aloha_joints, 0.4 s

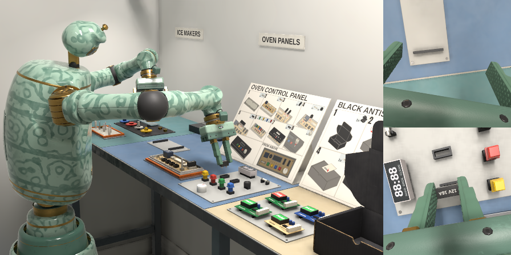R joints 112 41 -101 91 -145 117 78, 596 -303 65, 16 -37 -91, -92 -38 -1, 28. L joints 98 65 -63 128 -102 103 -52, 405 191 152, 3 -41 -91, -100 -7 0, 110. Torso joints 228. Base. Camera 228 -1875 556, 16 96 -23, 99 -16 0
[1.710, 1.126, -1.107, 2.242, -1.772, 1.798, -0.903, 1.00, 1.947, 0.718, -1.756, 1.596, -2.523, 2.047, 1.356, 0.25, 0.228, 0.000, 0.000, 0.000]

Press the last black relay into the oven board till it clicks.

[1.710, 1.126, -1.107, 2.241, -1.773, 1.798, -0.903, 1.00, 2.040, 0.688, -1.749, 1.807, -2.507, 2.217, 1.465, 0.16, 0.228, 0.000, 0.000, 0.000]
